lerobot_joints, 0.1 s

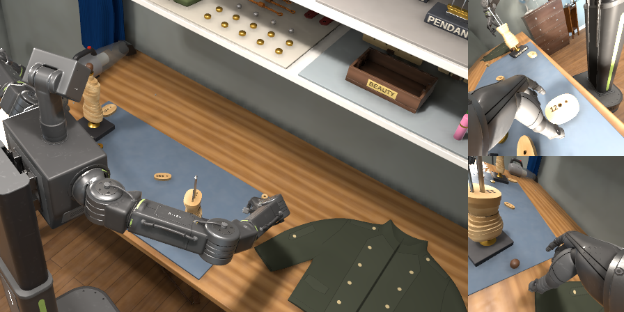R joints 82 59 -103 75 131 -51 -51, 539 -297 174, -19 15 -97, 62 78 0, 45, tips 13 0 105, 13 78 106, 6 36 62, -8 34 55, -18 33 50. L joints 57 90 -107 99 135 -51 -98, 239 395 64, -27 -6 -96, -23 97 0, 50, tips 12 3 105, 13 -82 105, 5 -36 62, -8 -34 56, -18 -33 50. Torso joints 797. Base. Camera -374 -1066 1596, 52 50 -70, 76 -64 11
{"right_j1.pos": 81.6, "right_j2.pos": 59.0, "right_j3.pos": -102.8, "right_j4.pos": 75.5, "right_j5.pos": 131.0, "right_j6.pos": -50.9, "right_j7.pos": -51.0, "right_grip.pos": 55, "right_thumb_x.pos": 12.5, "right_thumb_y.pos": 0.1, "right_thumb_z.pos": 104.8, "right_index_x.pos": 12.6, "right_index_y.pos": 78.5, "right_index_z.pos": 105.6, "right_middle_x.pos": 5.6, "right_middle_y.pos": 36.2, "right_middle_z.pos": 62.3, "right_ring_x.pos": -8.3, "right_ring_y.pos": 34.1, "right_ring_z.pos": 55.2, "right_little_x.pos": -17.8, "right_little_y.pos": 33.0, "right_little_z.pos": 49.7, "left_j1.pos": 56.8, "left_j2.pos": 90.3, "left_j3.pos": -107.3, "left_j4.pos": 98.9, "left_j5.pos": 135.0, "left_j6.pos": -50.6, "left_j7.pos": -98.3, "left_grip.pos": 62, "left_thumb_x.pos": 12.4, "left_thumb_y.pos": 3.2, "left_thumb_z.pos": 104.5, "left_index_x.pos": 12.7, "left_index_y.pos": -81.9, "left_index_z.pos": 105.3, "left_middle_x.pos": 5.2, "left_middle_y.pos": -36.2, "left_middle_z.pos": 62.5, "left_ring_x.pos": -8.4, "left_ring_y.pos": -34.0, "left_ring_z.pos": 55.6, "left_little_x.pos": -18.1, "left_little_y.pos": -32.8, "left_little_z.pos": 49.9, "t1.pos": 797.4, "forward.pos": 0.0, "left.pos": 0.0, "turn_left.pos": 0.0}

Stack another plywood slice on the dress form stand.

{"right_j1.pos": 81.6, "right_j2.pos": 59.0, "right_j3.pos": -102.7, "right_j4.pos": 75.4, "right_j5.pos": 131.0, "right_j6.pos": -50.9, "right_j7.pos": -51.0, "right_grip.pos": 55, "right_thumb_x.pos": 12.5, "right_thumb_y.pos": 0.2, "right_thumb_z.pos": 104.8, "right_index_x.pos": 12.6, "right_index_y.pos": 78.6, "right_index_z.pos": 105.6, "right_middle_x.pos": 5.6, "right_middle_y.pos": 37.1, "right_middle_z.pos": 61.5, "right_ring_x.pos": -8.4, "right_ring_y.pos": 34.1, "right_ring_z.pos": 54.4, "right_little_x.pos": -17.6, "right_little_y.pos": 33.1, "right_little_z.pos": 49.8, "left_j1.pos": 54.0, "left_j2.pos": 87.9, "left_j3.pos": -109.4, "left_j4.pos": 98.9, "left_j5.pos": 136.6, "left_j6.pos": -45.6, "left_j7.pos": -101.3, "left_grip.pos": 61, "left_thumb_x.pos": 12.5, "left_thumb_y.pos": 2.7, "left_thumb_z.pos": 104.5, "left_index_x.pos": 12.7, "left_index_y.pos": -81.3, "left_index_z.pos": 105.3, "left_middle_x.pos": 5.2, "left_middle_y.pos": -36.2, "left_middle_z.pos": 62.6, "left_ring_x.pos": -8.4, "left_ring_y.pos": -34.0, "left_ring_z.pos": 55.7, "left_little_x.pos": -17.6, "left_little_y.pos": -33.1, "left_little_z.pos": 49.2, "t1.pos": 797.4, "forward.pos": 0.1, "left.pos": 0.0, "turn_left.pos": 0.0}
